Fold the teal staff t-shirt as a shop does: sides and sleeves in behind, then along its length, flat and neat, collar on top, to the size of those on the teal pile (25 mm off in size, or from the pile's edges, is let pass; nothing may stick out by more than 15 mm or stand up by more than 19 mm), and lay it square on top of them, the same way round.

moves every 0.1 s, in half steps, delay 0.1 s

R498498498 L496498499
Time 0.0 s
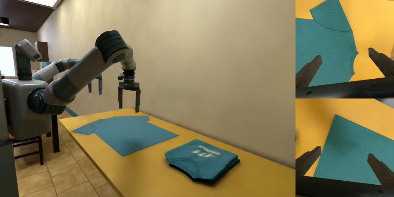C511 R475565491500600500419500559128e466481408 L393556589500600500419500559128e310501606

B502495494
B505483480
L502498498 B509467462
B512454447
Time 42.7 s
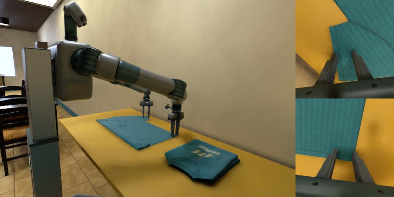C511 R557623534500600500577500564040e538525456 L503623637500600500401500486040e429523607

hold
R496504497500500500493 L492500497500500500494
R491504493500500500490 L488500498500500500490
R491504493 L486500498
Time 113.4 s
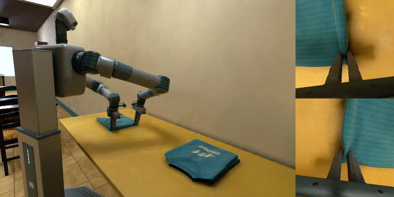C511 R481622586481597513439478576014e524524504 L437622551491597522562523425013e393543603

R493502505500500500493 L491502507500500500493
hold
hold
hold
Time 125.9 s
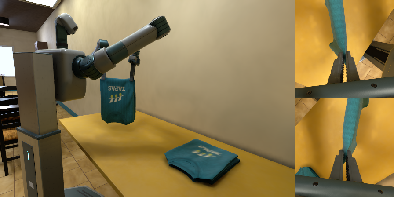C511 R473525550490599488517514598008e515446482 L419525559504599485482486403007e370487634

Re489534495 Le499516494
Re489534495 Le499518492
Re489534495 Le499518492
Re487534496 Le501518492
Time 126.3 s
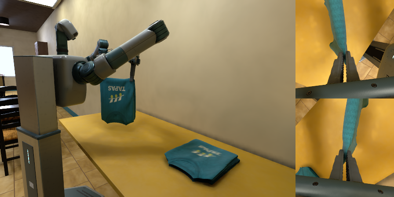C511 R473525550490599488517514598008e513452480 L419525559504599485482486403007e370489633

Re488536498 Le501520492
Re488536498 Le501520490
Re488536498 Le501520490
Re488536500 Le499520490
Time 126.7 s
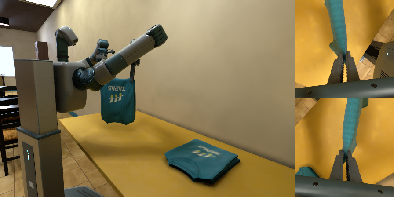C511 R473525550490599487517514598008e511457479 L419525559504599485482486403007e370492631

Re488536500 Le499520490
Re488536500 Le500520488
Re488532502 L496500499e501518490
R498500498e490528501 Le501516492
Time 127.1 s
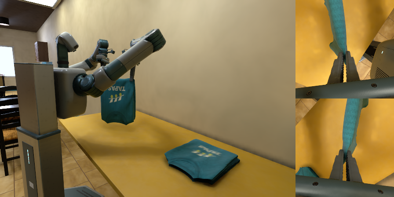C511 R473525550490599488517514598008e509463478 L419525559504599485482486403007e370495629

Re492522503 Le501514492
Re494518503 Le501512494
hold
Re497508504 Le502508498
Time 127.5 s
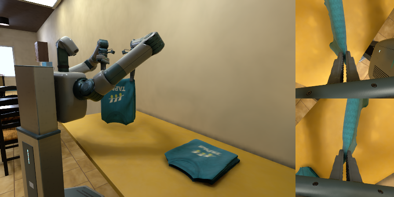C511 R473525550490599487517514598008e507466478 L419525559504599485482486403007e369496628

hold
R496500499
hold
hold
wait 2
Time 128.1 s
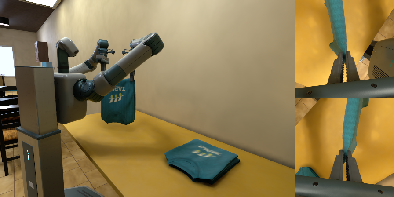C511 R473525550490599487517514598008e507467478 L419525559504599485482486403007e369497628

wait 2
B501496496
B502488488
B503478479
B504469470
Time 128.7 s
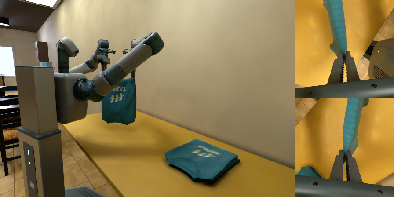C511 R478525545490599487520514597008e511467472 L424525557504599485479486403007e378497626

B505460461
B505452453
B505445446
B506440441
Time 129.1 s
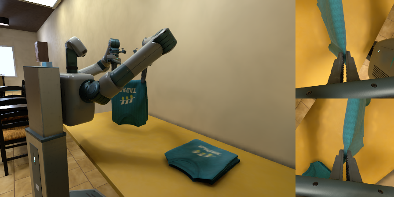C511 R502525521488599489533514593008e524467445 L450525540502599484466486407007e412497614

B506436436
B506432433
B506430431
B507430431
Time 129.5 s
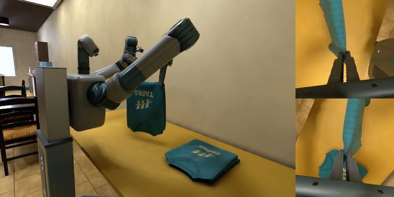C511 R529525481486599491550514586008e536467402 L482525509499599484449486415007e459497590

B506431432
L494498501 B506433434
R494496503500500498500 B506437438
B506443443
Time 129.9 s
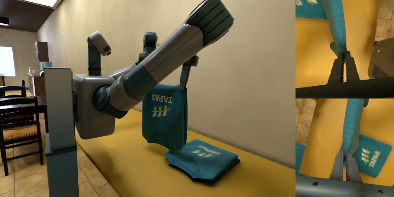C511 R549525436485599494565514575008e540467358 L507525473496599485434486426007e500497557

B505449449
B504456456
B504465464
B504474473
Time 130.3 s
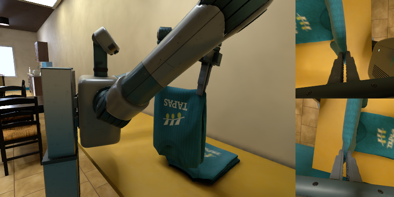C511 R557525404485599496574514565008e538467328 L520525446494599486425486435007e524497531

B503483483
B501492492
hold
hold
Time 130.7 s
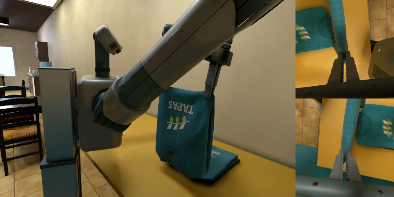C511 R558525397485599497576514563008e537466321 L523525440493599486423486438007e530497524

hold
hold
hold
hold
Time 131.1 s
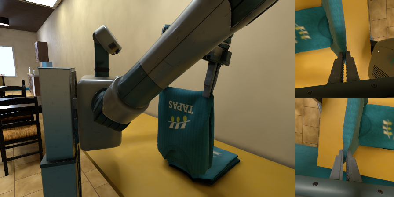C511 R558525397485599497576514563008e537467321 L523525439493599486423486438007e530497524

hold
hold
hold
hold
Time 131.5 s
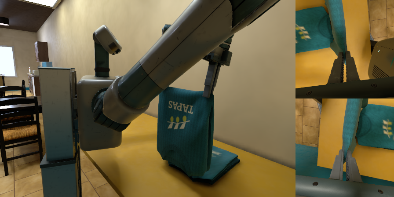C511 R558525397485599497576514563008e537467321 L523525440493599486423486438007e530497524

hold
hold
hold
hold
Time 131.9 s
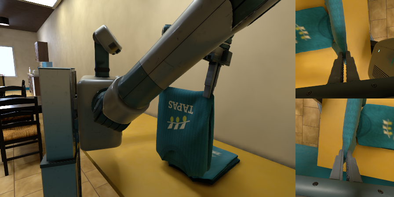C511 R558525397485599497576514563008e537467321 L523525440493599486423486438007e530497524

hold
hold
hold
hold
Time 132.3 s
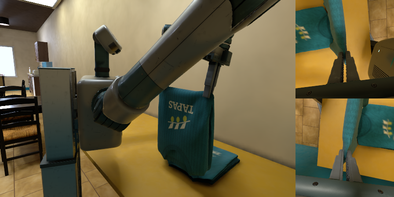C511 R558525397485599497576514563008e537467321 L523525440493599486423486438007e530497524

hold
hold
hold
hold
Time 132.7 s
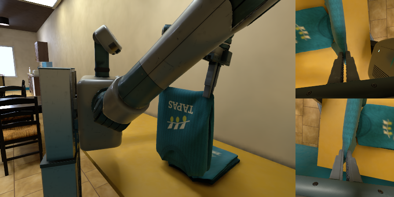C511 R558525397485599497576514563008e537467321 L523525440493599486423486438007e530497524

hold
hold
hold
hold
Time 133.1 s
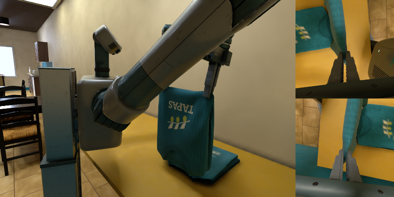C511 R558525397485599497576514563008e537467321 L523525440493599486423486438007e530497524

hold
hold
hold
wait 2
R489500495 L489500495e498492498
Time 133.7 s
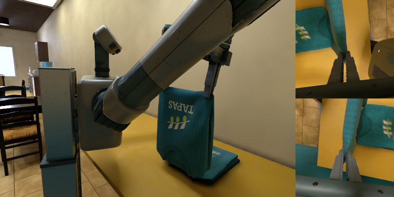C511 R558525397485599497576514563008e537467321 L523525440493599486423486438007e530497524

R480500489502500498500 L480500489502500498500e492478499
R474500483 L472502484e482460500
R469500482e497522474 L467502480e476450501
R469502482502498498500e503526475 L467504480502498498500e472448504
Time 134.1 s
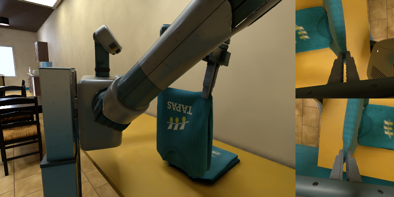C511 R554525395486599497576512563008e535468317 L519526437494599487423487438007e527491524

R469506482e506530473 L469504482e481460496
R472508484 L469506482500498498500
R472508484500500498500 L469510482
R472510484 L469512482500500498500
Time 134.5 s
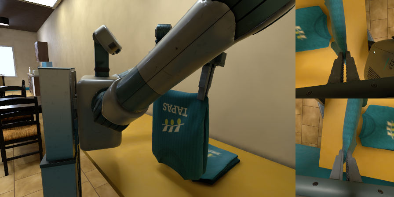C511 R550527392487599498576512564008e535472313 L515527434496599487424489437007e525485522

R474510485502500498500 L472512484
R476514487 L474514485500498498500
R480514489 L478516489
R483516492500498500500 L483518492
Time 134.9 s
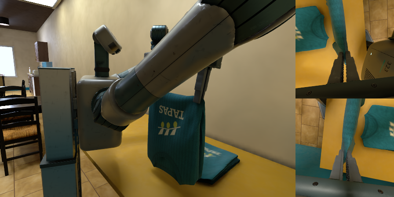C511 R546530389488599499576510564008e533475309 L510530431497599488424490436007e525484520

R487518496 L487518494
R492520499 L490520497
R496522501 L494522501
R501526504498500502500e508506503 L501526504
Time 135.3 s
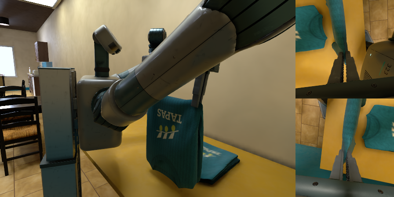C511 R545533388488599498575510565008e534477308 L509533430497599488424489436007e526485519

R503530508e511504509 L505530507498500502500
R510532511496500503500 L510534513
R512532515496500503500 L512534517497500504500
R514530516 L512530517
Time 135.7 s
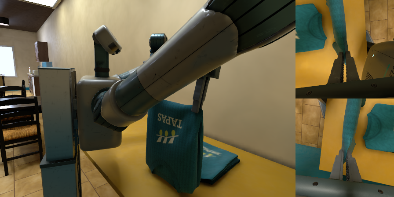C511 R547539390486599497575513565008e536477310 L511539431495599487424488436007e527490522

R514526516498500502500 L514526516
R514522516 L514522514498502500500
R514516514498502502500 L514518514498502500500
R512514517 L512514517
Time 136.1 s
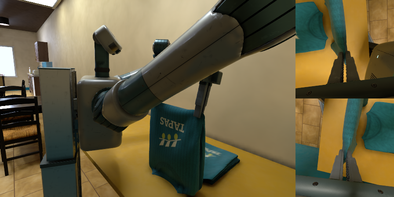C511 R549543392485599496575514565008e540478313 L514543434494599485424486436007e529495525

R514510516 L515512518498500502500
R514508516 L514508516
R514506514e513496518 L514506516
R512504515500500500500e510494517 L512506515
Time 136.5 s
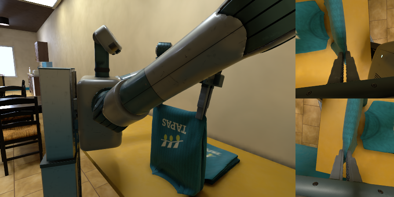C511 R552545395484599495575515564008e542478316 L517545436493599485424484436007e529499528

R510502513 L510504513
R505500509 L505502509
hold
hold
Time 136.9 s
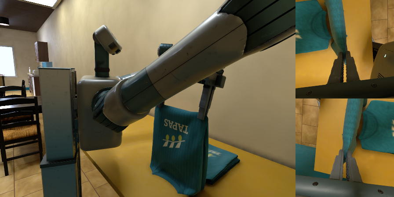C511 R554546396484599495575516564008e543477317 L518546438493599485424485436007e528500530

hold
hold
R496498503
hold
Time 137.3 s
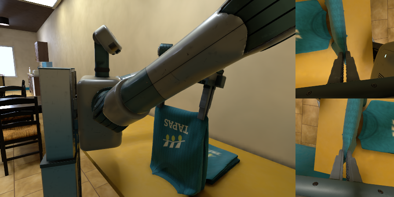C511 R554546396484599495575515564008e543477317 L518546438493599485424485436007e528500530

hold
hold
R496498501
hold
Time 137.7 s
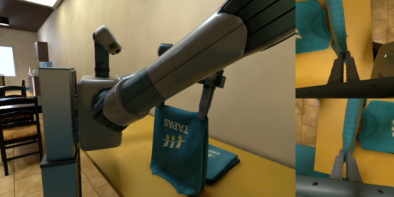C511 R554546396484599495575516564008e543477317 L518546438493599485424485436007e528500530

hold
hold
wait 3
R501498504 L501500504
R505500507 L505500507498500500500
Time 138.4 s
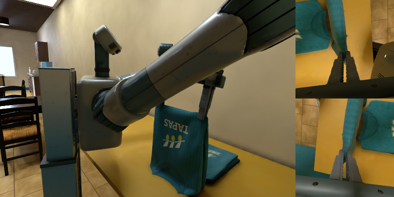C511 R554546396484599495575516564008e543477317 L518546438493599485424485436007e528500530

R510502511498500500500 L510502511
R512504515 L512504513
R514504516 L514506514
R516506516 L516506516
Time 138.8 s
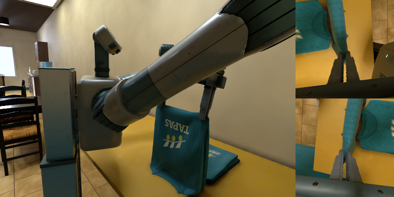C511 R556547398483598494575516564008e545477320 L520547439492598484425484436007e528502532

R519506518500500500500 L519506518500500502500
R521508519 L521508521
R525508523e520498530 L523510523498500502500
R526510525498500500500e521498534 L526512525
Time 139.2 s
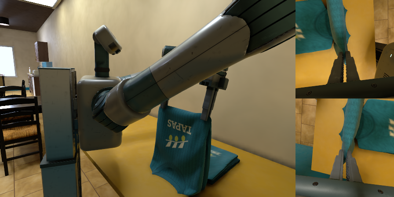C511 R560548400483598494575517564008e548477323 L524548442491598484425483436007e528505535

R530512528e523498539 L530512528
R532514530498500502500e526502541 L533514532
R537516533 L537516533
R539518535 L539520535
